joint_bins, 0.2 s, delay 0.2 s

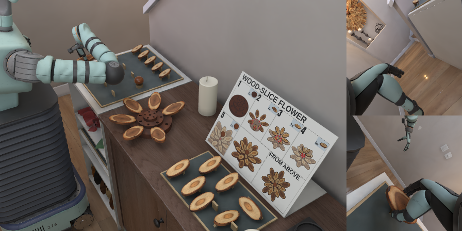R joints 81 40 -60 124 -133 78 163, 388 44 891, 16 -1 -99, -1 100 -1, 47, tips 14 12 105, 18 73 108, 3 72 105. L joints -52 31 54 134 101 -68 -4, 179 492 808, 0 0 -100, -100 0 0, 81, tips 13 10 103, 18 -89 104, 3 -90 105. Torso joints 164. Base. Camera -77 -1558 1816, 40 67 -62, 85 -52 -1

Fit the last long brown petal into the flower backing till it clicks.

115 158 143 138 146 126 110 103 127 128 128 128 128 128 128 128 128 128 128 128 128 128 128 128 255 128 128 128 128 128 128 128 128 128 128 128 128 128
